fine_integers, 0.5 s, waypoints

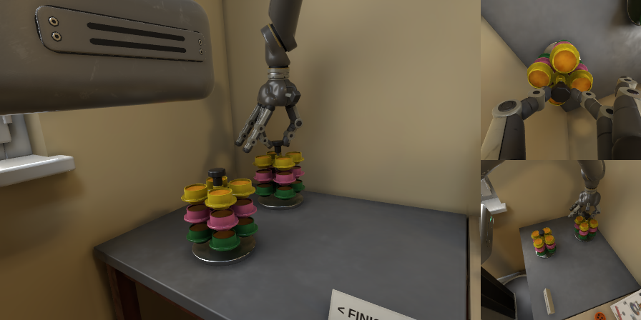R 660 150 191, 7 12 -99, -82 57 0, 29, tips 0 -28 176, 30 106 172, 0 25 178, -30 109 170. Camera -59 -277 324, 76 61 -22, 61 -79 -8
65971,14995,19100,-14071,26714,1029,2945,0,-2765,17567,3034,10560,17185,0,2509,17754,-3034,10855,16993

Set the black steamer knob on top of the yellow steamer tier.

65954,14937,18644,-14067,26705,1028,1464,0,-1650,17255,3034,10821,17033,0,902,17242,-3034,10875,17007
